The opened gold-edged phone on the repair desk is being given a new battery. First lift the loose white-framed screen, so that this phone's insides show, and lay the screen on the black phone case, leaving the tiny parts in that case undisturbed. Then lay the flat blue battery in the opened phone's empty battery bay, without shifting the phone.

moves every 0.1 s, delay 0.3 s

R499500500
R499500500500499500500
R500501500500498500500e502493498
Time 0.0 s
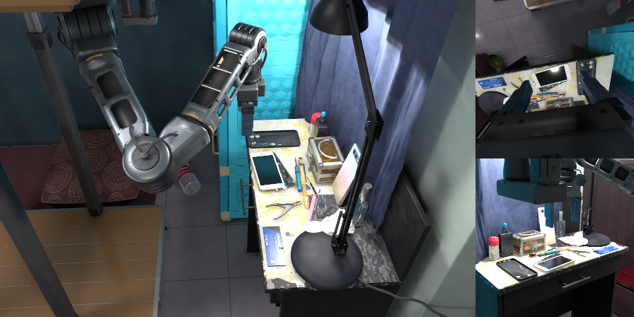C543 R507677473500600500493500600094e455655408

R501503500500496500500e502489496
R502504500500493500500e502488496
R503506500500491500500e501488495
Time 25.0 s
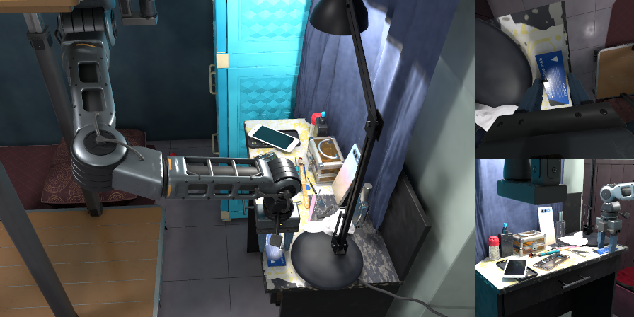C543 R524718402500600500400500494047e435638395

R499501501500500500496
hold
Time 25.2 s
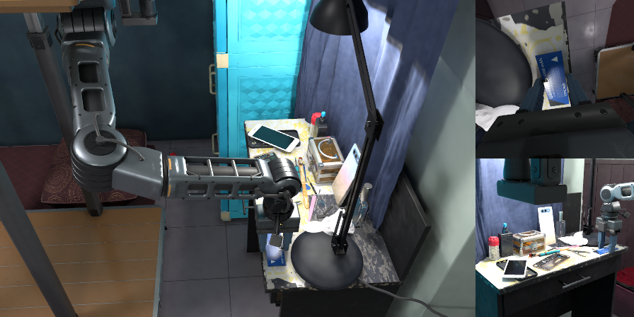C543 R524718402500600500400500494043e435638395

hold
hold
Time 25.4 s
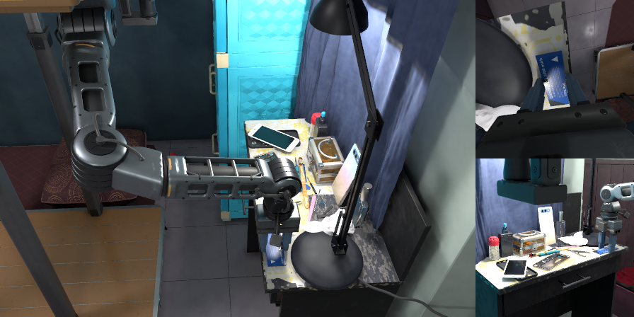C543 R524718402500600500400500494043e435638395

R499499501
R499498501
R499495502
R499493502
R499491502
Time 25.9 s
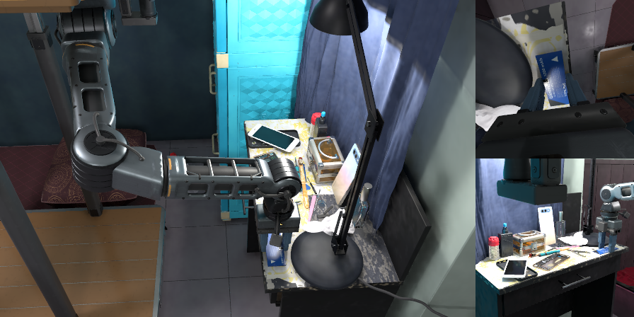C543 R524718402500600500400500494043e435638395

R499491502
R499491502
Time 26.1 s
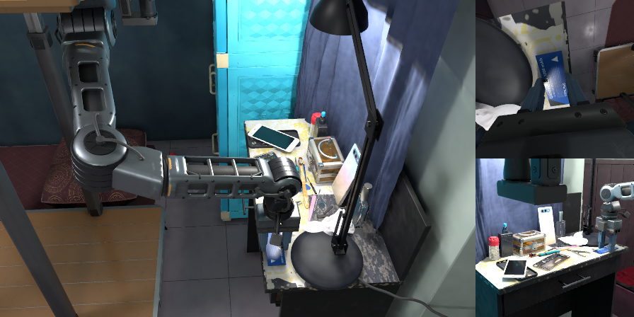C543 R524717402500600500400500494043e435638394

R499492501
R499494501
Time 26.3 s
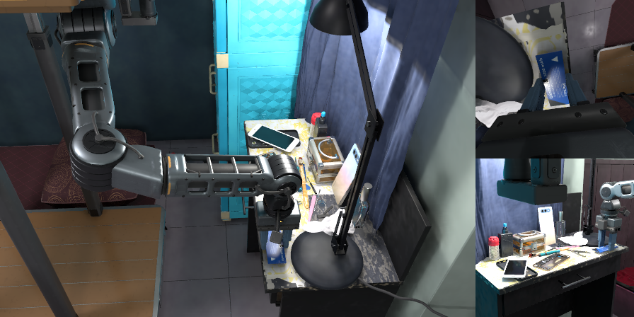C543 R524715403500600500400500494043e435637394

R499496501
hold
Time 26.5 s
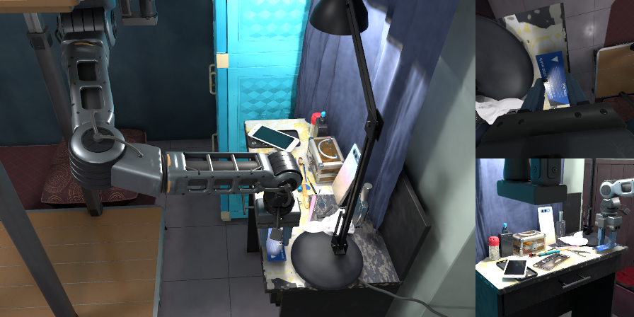C543 R524713403500600500400500494043e435636394

R499499501
hold
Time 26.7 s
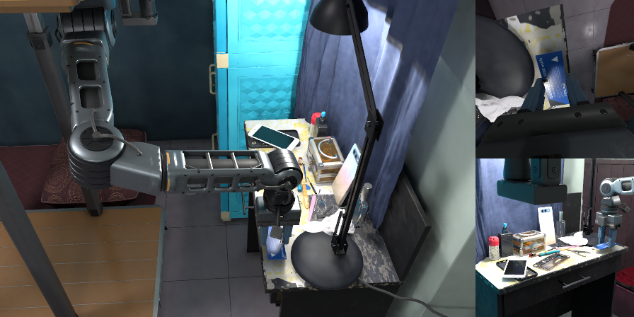C543 R524712403500600500400500494043e435635394

hold
R499498503
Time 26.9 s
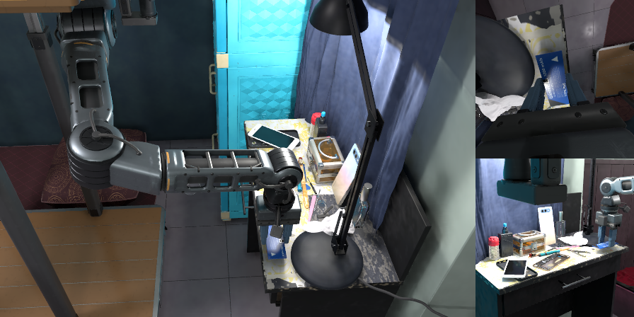C543 R524712403500600500400500494043e435635394

R500497505500499499500
R500496508
R499497511500498500500
